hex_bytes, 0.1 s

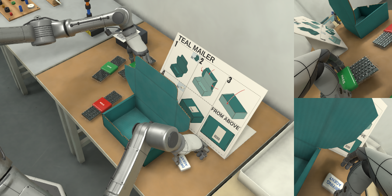R 139 1002 637, 1 100 0, 90 -1 44, 67, tips 12 9 134, 25 92 136, 6 93 135, -11 94 131. L -48 1005 1116, 1 100 -1, -65 2 76, 56, tips 12 -13 134, 25 -84 136, 7 -85 136, -11 -85 132. Base. Camera 1047, 0 74 67, 100 0 0

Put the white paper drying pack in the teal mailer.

80080080080080080059B8008008008008008008008008008008008007FF7FE7CE8008008009C9800800800800800800800800800800800800800800800
